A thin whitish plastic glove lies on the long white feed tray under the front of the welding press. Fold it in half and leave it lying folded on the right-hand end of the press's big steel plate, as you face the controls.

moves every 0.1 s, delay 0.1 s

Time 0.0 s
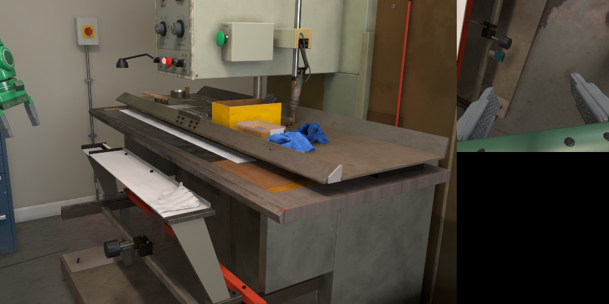C515 R343580601525596508456519412094e317484535

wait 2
R502502500
R505505502501499501500
R508508503502499501500
R510511504503499501500
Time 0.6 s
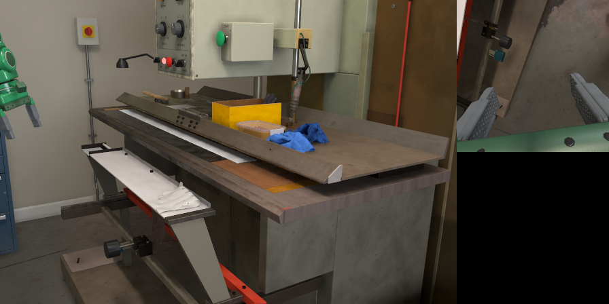C515 R344581602524597509457519412094e319485535

R513514506505498501500
R517517507506498502500e511509500
R521518507506498502500e513511500
R526519506507498501500e516511500
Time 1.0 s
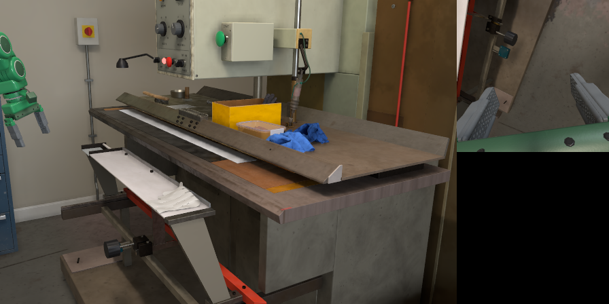C515 R352589604521596517459525412094e324489536

R530520506508499500500e519511500
R535522504509499499500e520512499
R539521503510499498500e521513498
R544519500510500497500e522513497
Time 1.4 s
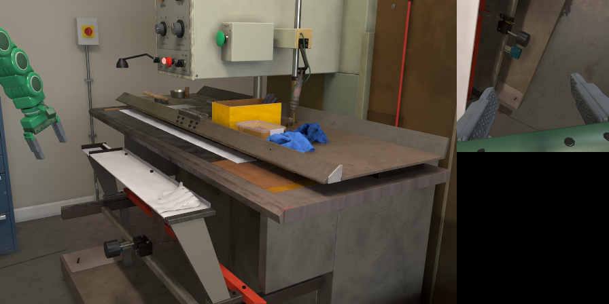C515 R367598607522593529460536416094e333494535

R548518497510501496500e523514497
R552516494510502494500e523515496
R556515489509503492500e522515495
R558514484508504491500e523515494
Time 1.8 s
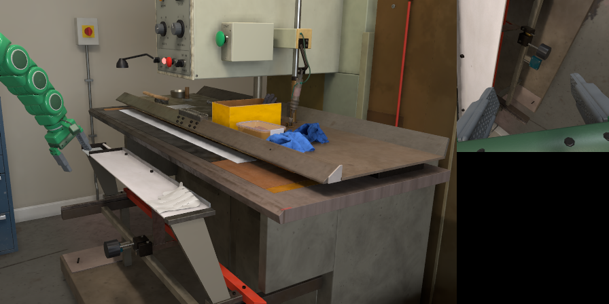C515 R389606604530586541462550422094e344500534

R559510481508504490500e522514493
R559508476507504489500
R559506472506505488500
R556502471505505487500
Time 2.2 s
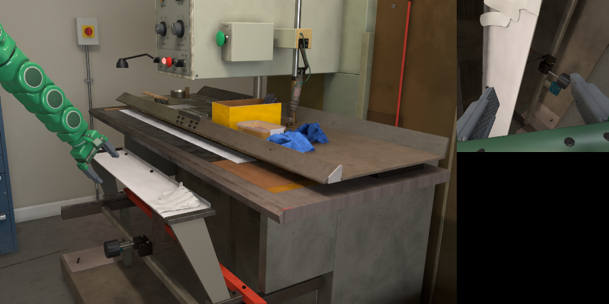C515 R414609595544576547466563430094e355506530

R552501469503505487500e514513493
R547499469502505488500e514511493
R542498469502505489500e511511493
R536497471501504490500e508511494
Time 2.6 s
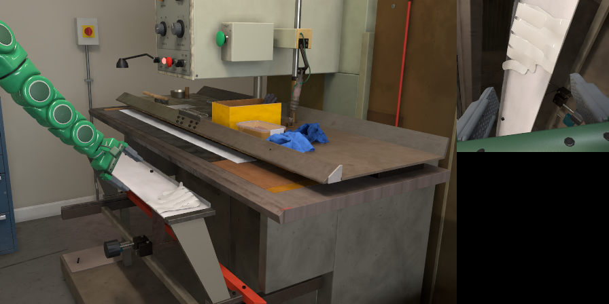C515 R433609583558567547472570435094e361509528

R530497474500504491500e506509496
R523498479500503492500e505507497
R517498485500502494500
R510498491500502497500
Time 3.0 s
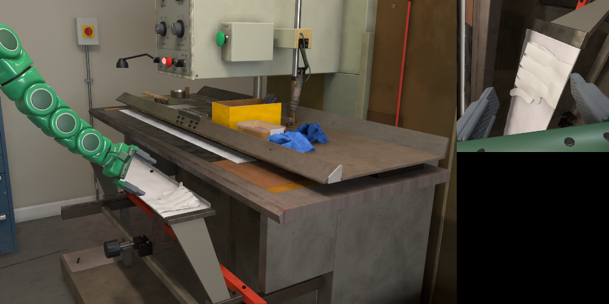C515 R446608572568558545478574436094e366513525

R504499496
hold
hold
R503502505502502501487
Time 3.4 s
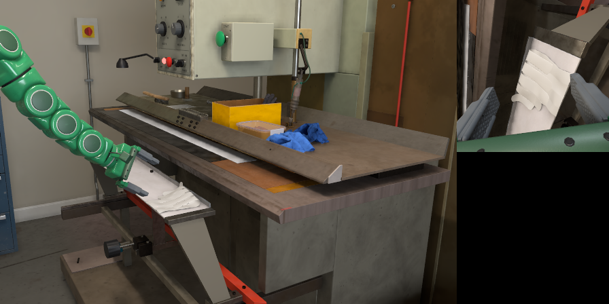C515 R447608571569558544478574437094e365513525

R507505511505504503462
R510508518507506505500
R513510523509508506460
R515510526511509507463e517515511
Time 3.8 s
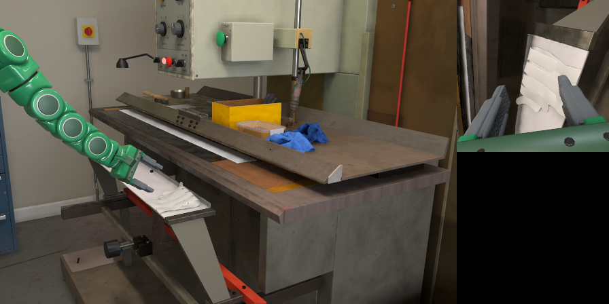C515 R451612578569558543467578446050e369518528

R516509529512509507460e522514510
R516512529512510508464e527514510
R517511529511509507500
R521512526507505504500
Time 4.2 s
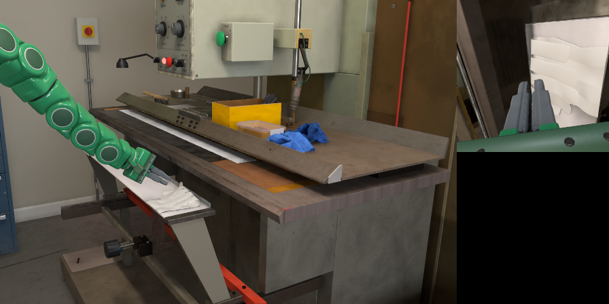C515 R457616589569559542454581463000e376523532

R525512525503501502500
R528511522
R527512520
R520514513501500499500
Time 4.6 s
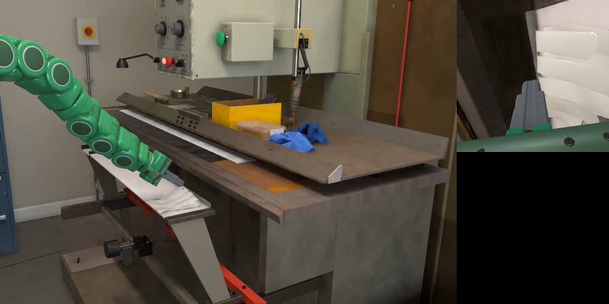C515 R469623600568560542450580468000e394532536

R513515508
R507516504
R504513502
R502507500
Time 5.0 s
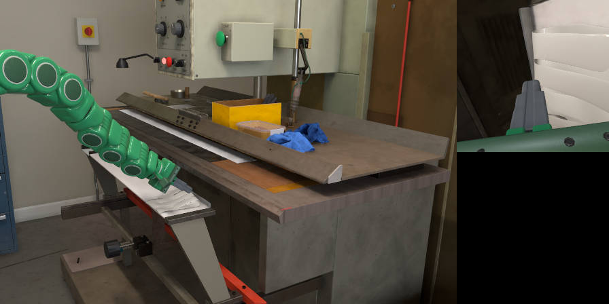C515 R472629602568559543450581468000e397538537

hold
hold
hold
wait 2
R500502500
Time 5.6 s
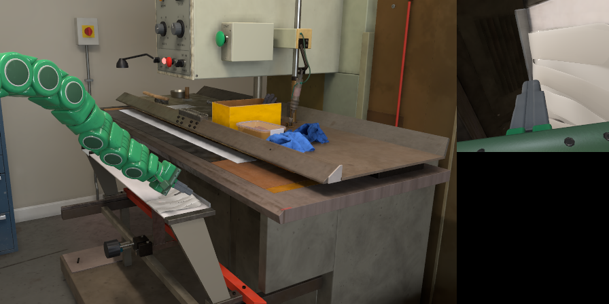C515 R473630602569559543450581469000e398540537

R500504500
R500505500
R500505500
R499505500
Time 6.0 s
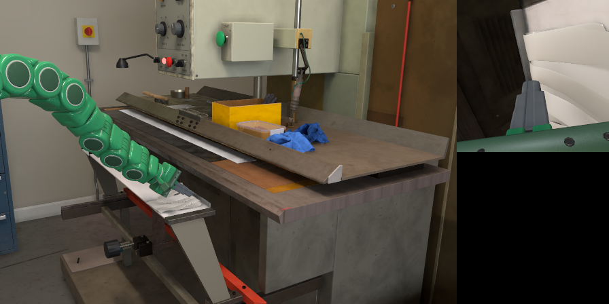C515 R473632602569559543450581469000e398542538

R499505500
R500505500
R501505500
R500505500
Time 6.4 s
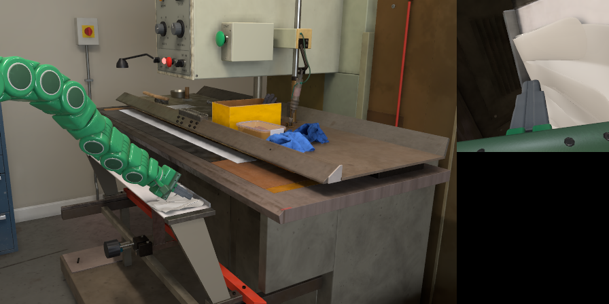C515 R473634602569559543451581469000e398544538

R500505500
R500499500
hold
R501500500
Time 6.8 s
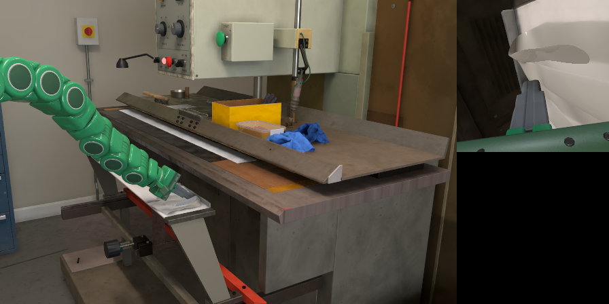C515 R473634602569558543451581469000e398544538

hold
hold
hold
R495500496
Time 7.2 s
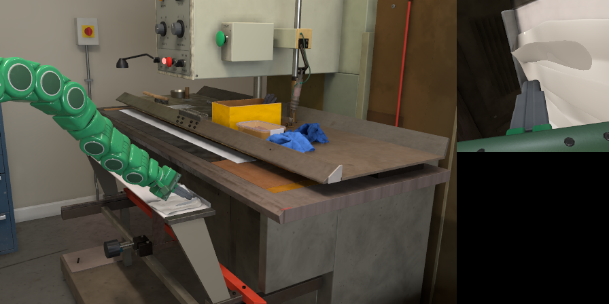C515 R473634602569559543451581469000e398544538

R489500493
R487500491
R487500492
R493492495
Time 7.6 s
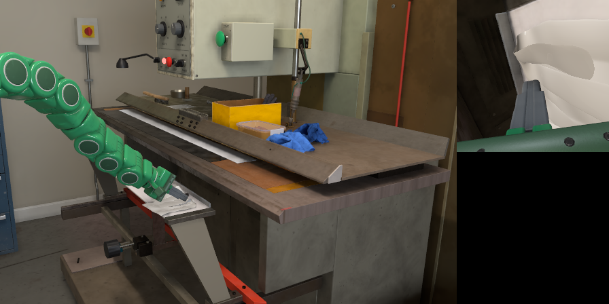C515 R468634600569558543451581469000e395542538

R497484499
R498478499
R494476497500500500515
R483480490
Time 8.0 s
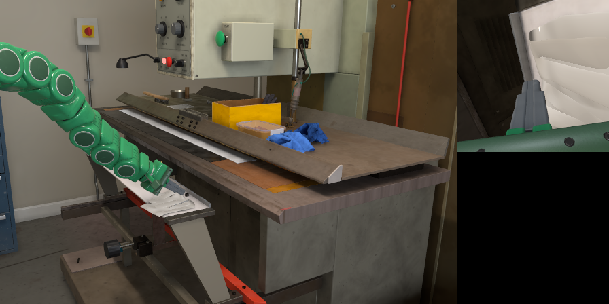C515 R466626598569558543451581469000e391534536

R472486482499500500540
R465491476
R462498474499501500540e450494497
R464503475499501500530e452500498
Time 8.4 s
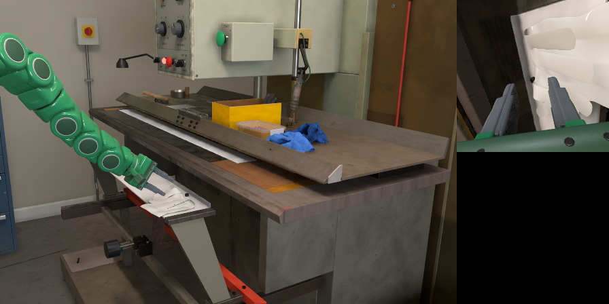C515 R454622591568559544451581468046e379528535

R470505479
R480506485
R488504493
R495502496
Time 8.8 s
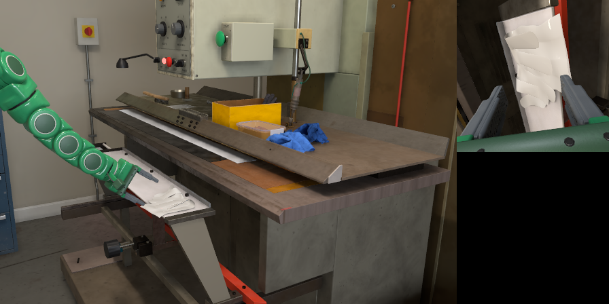C515 R443623584569558543451581468070e363529534

hold
hold
hold
R504509495500498500500
R507517491500495500500
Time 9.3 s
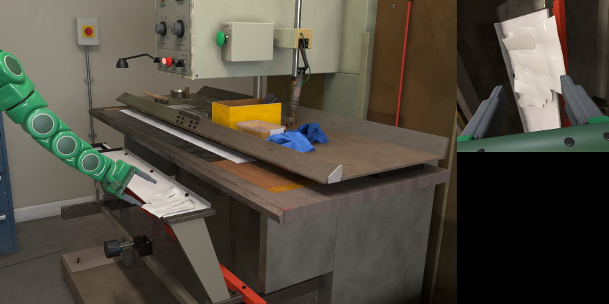C515 R442624583569559543451581468070e363529534

R507522490500494500500
R507522492501494501480
R509517497501496501500
R510510501500498500500
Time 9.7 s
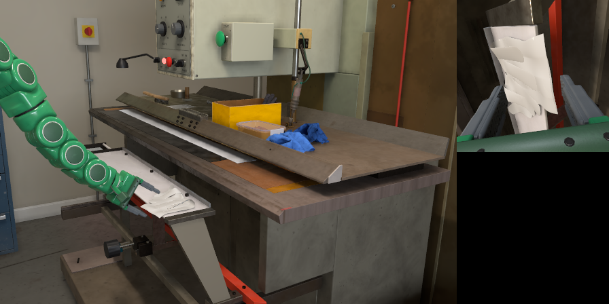C515 R445632580565559549453581465067e371533532

R506502503
hold
hold
R500499500500500500460
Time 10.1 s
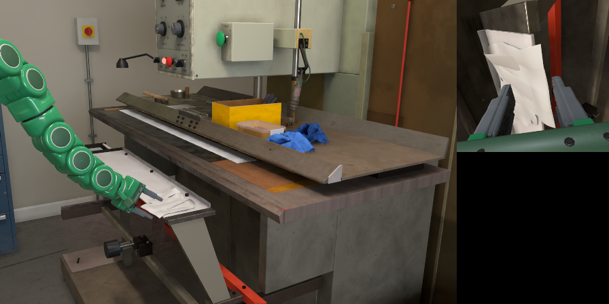C515 R448634580564559550454581464050e375535532

R500500500500500500460
R500500500500500500465
hold
hold
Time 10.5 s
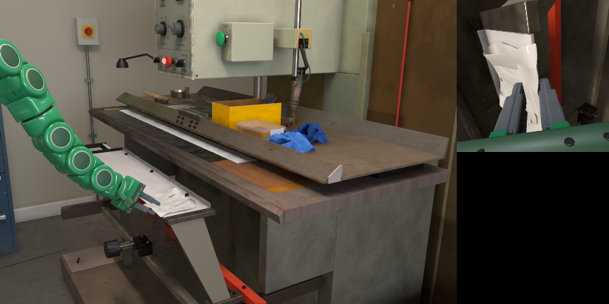C515 R448634580564559550454581464006e375535532

hold
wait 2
R500499500500500500497
hold
hold
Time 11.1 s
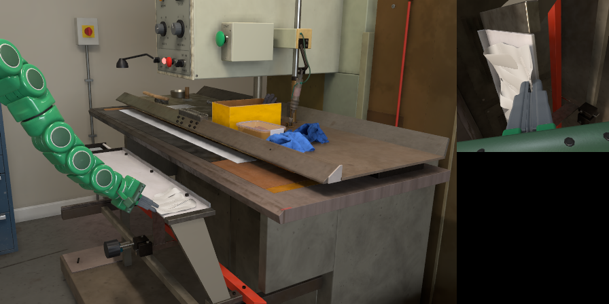C515 R448634580564559550454581464002e375535532

R500500500
R501495501
R502486502500502500500
R504479503500503500508
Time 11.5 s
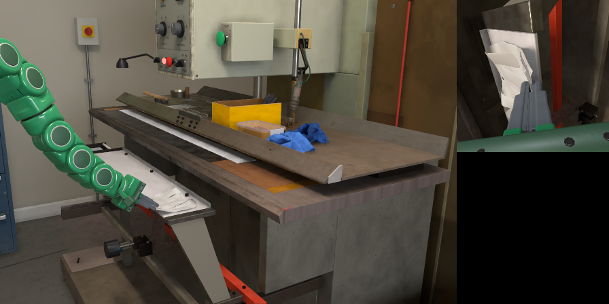C515 R448633580564559550454581464002e375534532

R505476504500504500500
R507476506500504500500
R509477509500504500500
R511481512500504500500
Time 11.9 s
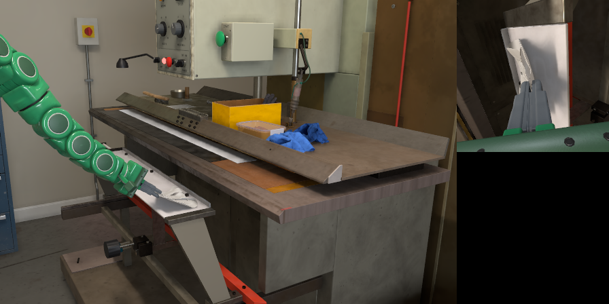C515 R451621583567559545451581467002e370528531

R513485517
R514490518
R517493518501500500500
R517497517
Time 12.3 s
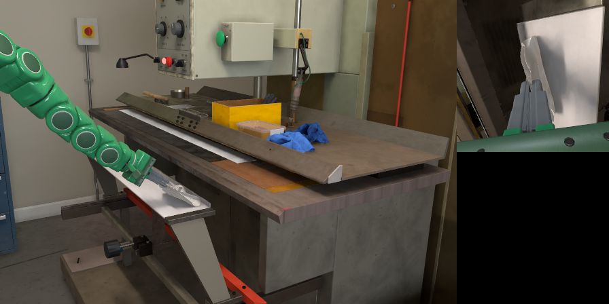C515 R458617590568559543450581468002e377525532

R516503513
R515507510
R514507509
R512507508
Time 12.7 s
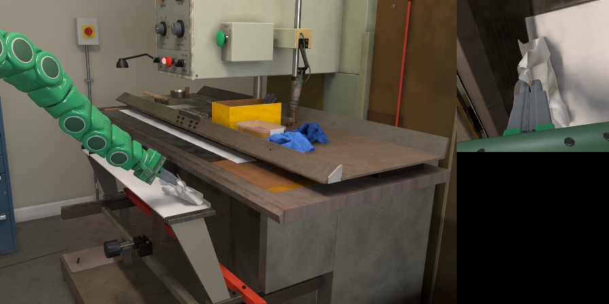C515 R464619595568559543451581468002e387528534

R510508506
R507509505
R506509503
R505506502
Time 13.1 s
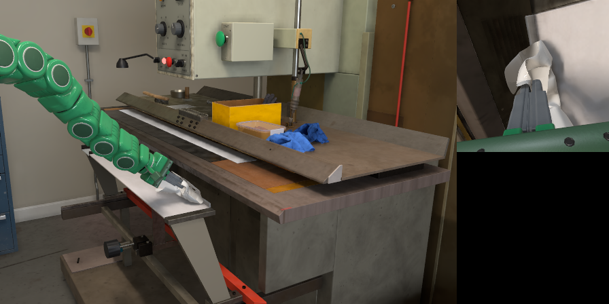C515 R468622597568559543450581468002e391531535

hold
hold
hold
R500500500
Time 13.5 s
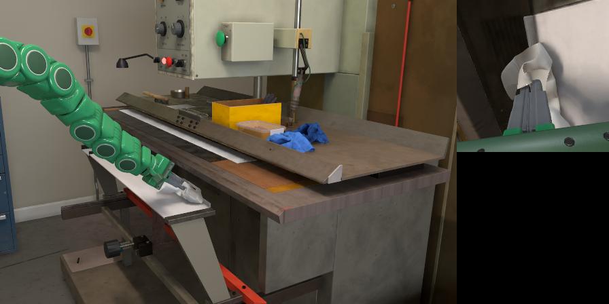C515 R469623598568559543451581468002e392533535

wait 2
R494499496500498500500
R488500492500497500500
R487501489500497500500
R487501488500496500500
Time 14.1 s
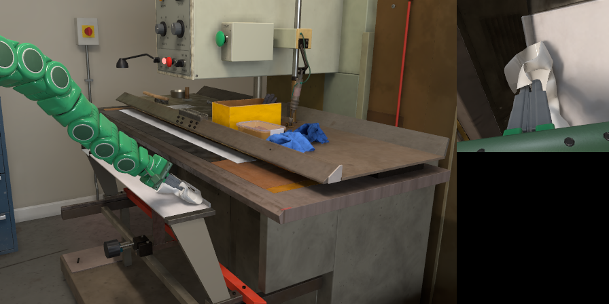C515 R465623596567558546452581467002e387532533

R487501487500496500500e479505489
R487501488500496500500e479505490
R488497488501497499500e479503491
R489495488501497499500e481499494
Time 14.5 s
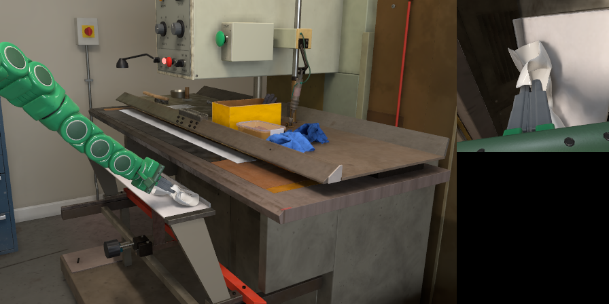C515 R459623591565558550454582465002e378535529

R489495488500496499500e487492499
R487495489500496500500e491488501
R487495491500497500500e492489500
R490495493500498499500
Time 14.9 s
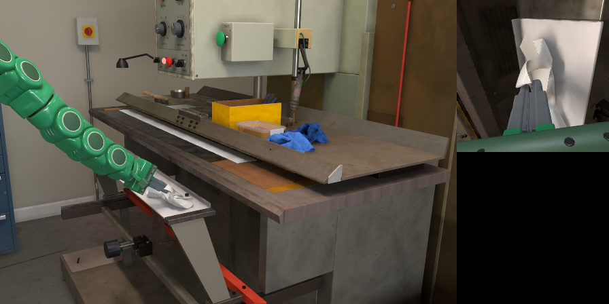C515 R455621586562557554457582463002e374532528

R494497496
R498499499500499500500
hold
hold
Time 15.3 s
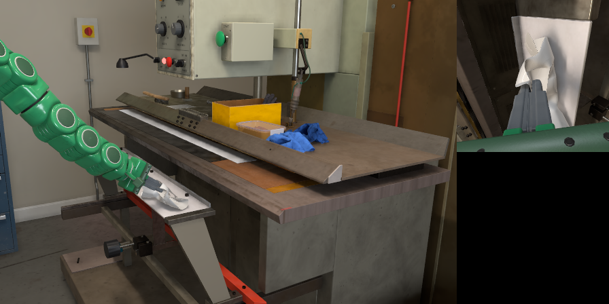C515 R452620585561556556459583462002e372529528

hold
hold
R499490502501501500500
R499479504501502500500
R498471505500503500500
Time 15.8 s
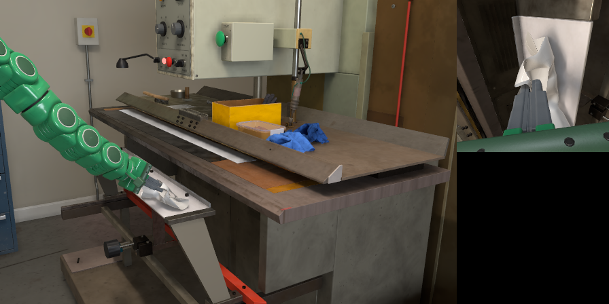C515 R452619585561556556458583463002e372528528

R498468506500503499500
R498465508501503499500
R499464508501503499500
R499464508501502499500
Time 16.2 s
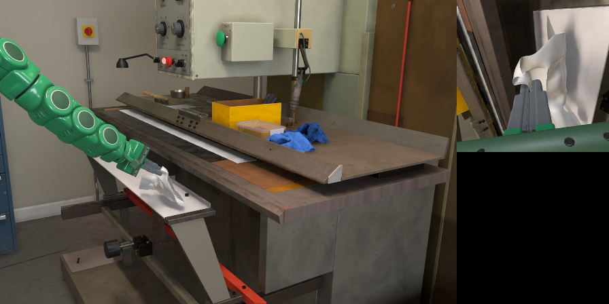C515 R451603588564555553457584465002e365518527

R500466507501502498500
R501466506501502498500
R501465508502502498500
R501465508
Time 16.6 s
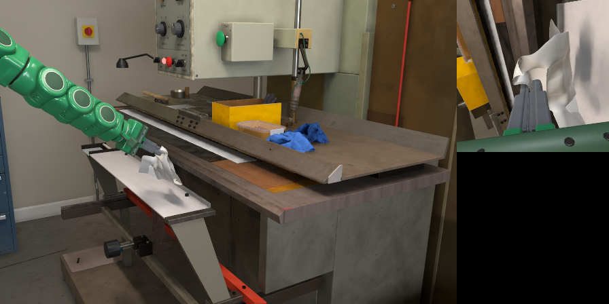C515 R451590591567553552458585468002e361513526

R500468508501502499500
R501473506501502499500
R501482503501501499500
R501489502
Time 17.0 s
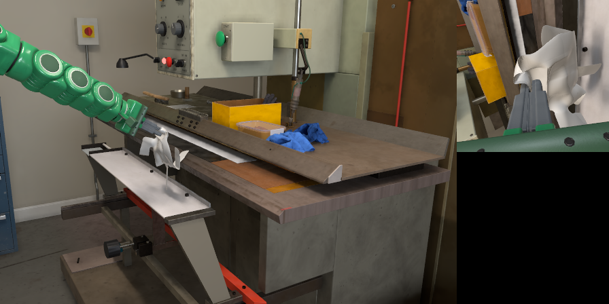C515 R451576594569551551459586470002e358507524

hold
hold
hold
hold
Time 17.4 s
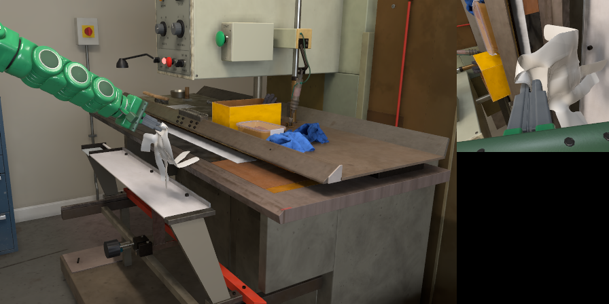C515 R452574594569550551459586471002e358506524

hold
hold
hold
hold
R502507502500500499500
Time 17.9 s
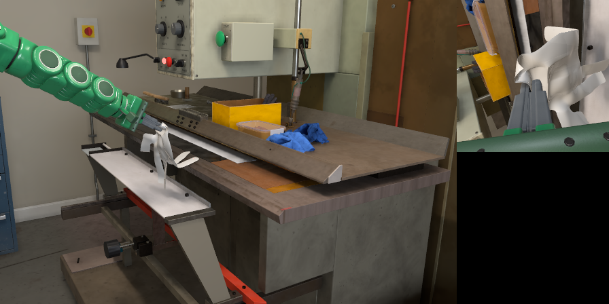C515 R451574594569550551459586471002e358506524

R504514503
R506517503
R506518502500500500500
R501517500
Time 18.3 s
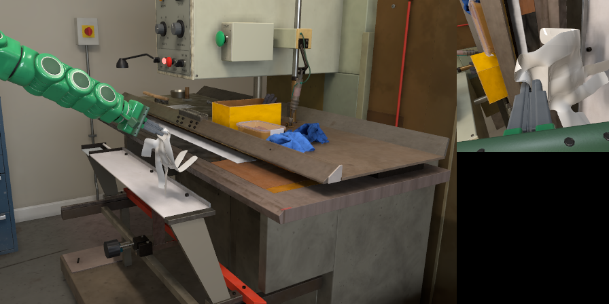C515 R453579595570550551460587471002e359513524

R496515498
R495511497
R496506498
R496504498
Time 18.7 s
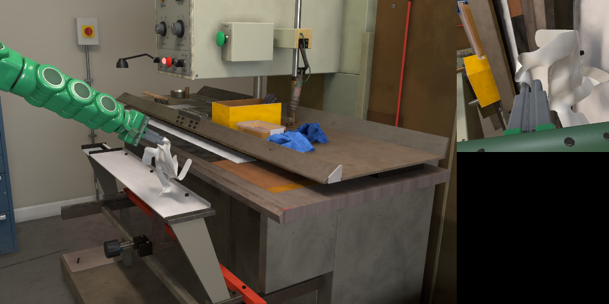C515 R452585595570550551460587471002e358519524

R495505498
R496505497
R495507496
R492511495
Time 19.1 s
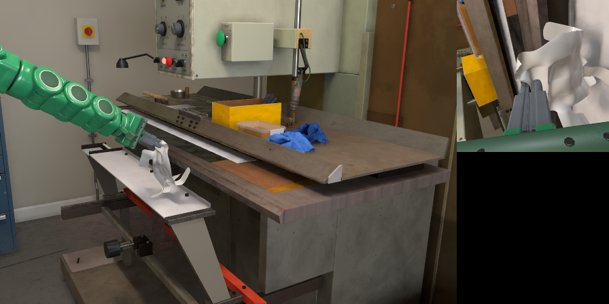C515 R450587594570550552460587471002e356519525

R491512494e491502504
R490511495e493498505
R491511494e494500504
R492510495e494502503
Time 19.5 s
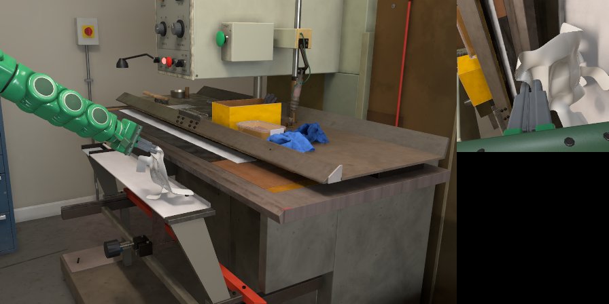C515 R447592592570549552460587471002e353520527

R495506497
hold
hold
hold
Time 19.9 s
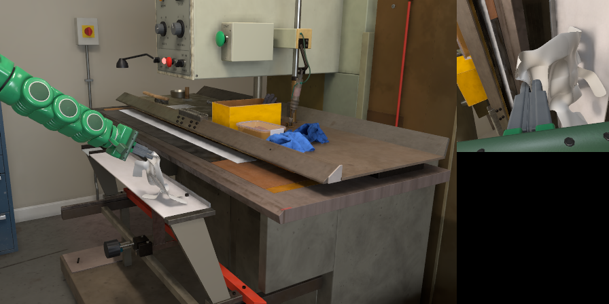C515 R445595590570550551460587470002e351520527

hold
hold
hold
hold
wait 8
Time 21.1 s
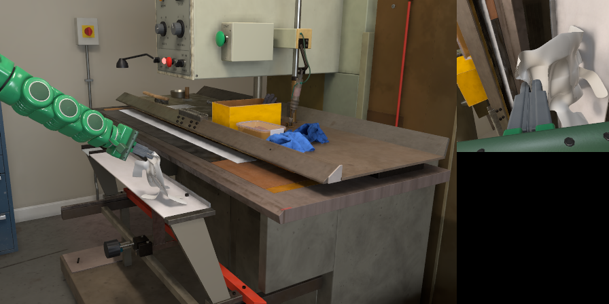C515 R445595590570550551460587470002e351520527

hold
R499490499
R497481497500499500500e503474498
R496476497e503469496
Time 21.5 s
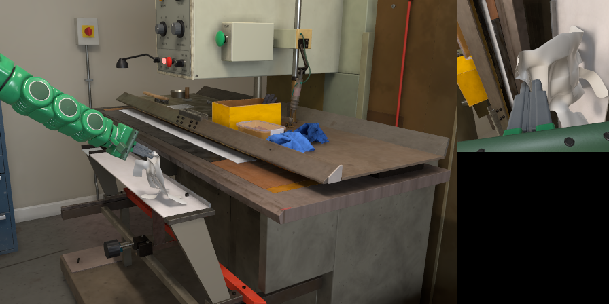C515 R444592590570549552460587470002e352515527

R495476497e499474494
R496474497500500500500e496477492
R497477497500499501500e498480492
R503488500e503492496
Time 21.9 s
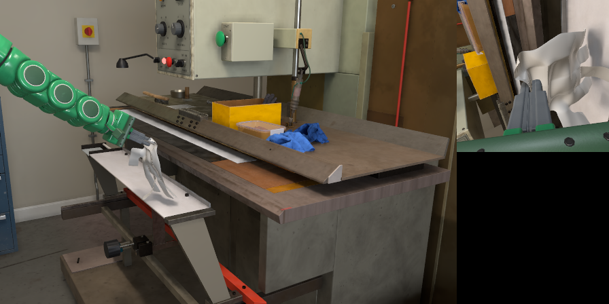C515 R443583589569550552460587470002e352506525

R509501505e508505502
R511509507500500499500e510512505
R510511507e511513505
R510511507e510514504
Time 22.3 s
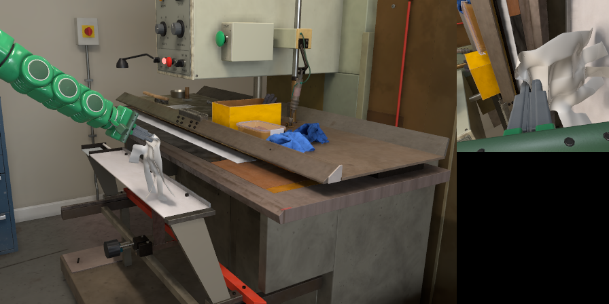C515 R446582590569550552460586470002e354507525

R510511507e509515503
R510512506
R509512506
R508511507e510515500
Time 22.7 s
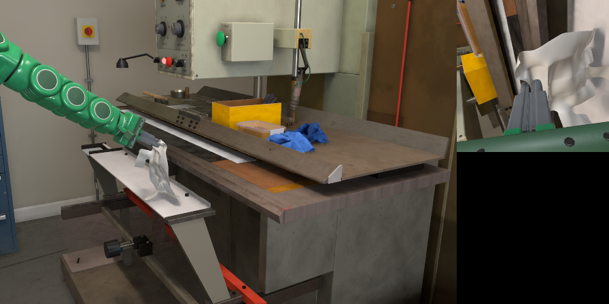C515 R450588593569550552460587470002e358516526

R509511507e512513500
R508510508500499500500e516505503
R507510509e519499506
R508510507e520499507
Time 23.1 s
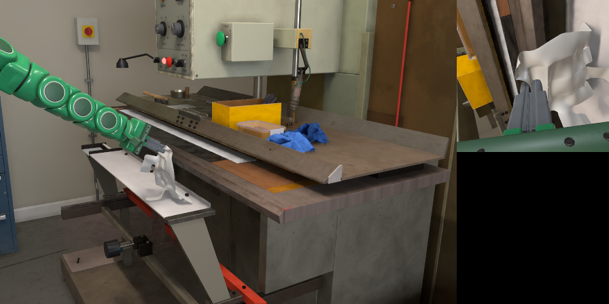C515 R454592596569550553461587469002e365519528

R508512506e519501506
R508511507e518503505
R509509507e516504504
R508509506e515505503
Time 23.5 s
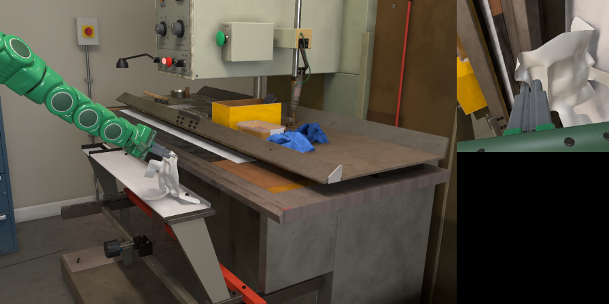C515 R458597599569550552460586469002e373520530

R506509505e512506503
R503505503e507504501
Re503501500
hold
